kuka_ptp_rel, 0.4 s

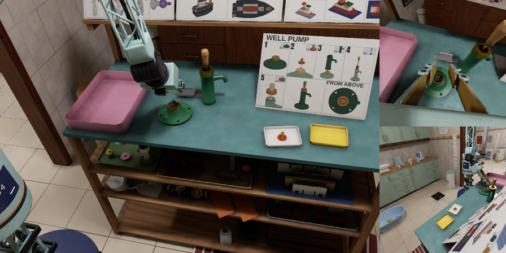R joints -32 50 121 107 39 11, 560 568 134, -5 67 -74, 99 11 3, 42. Torso joints 279. Base. Camera 981 -469 935, -25 69 -67, 96 25 -11

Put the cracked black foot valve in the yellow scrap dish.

PTP_REL {A1 -2.08, A2 -1.68, A3 7.86, A4 22.99, A5 0.69, A6 -8.02}
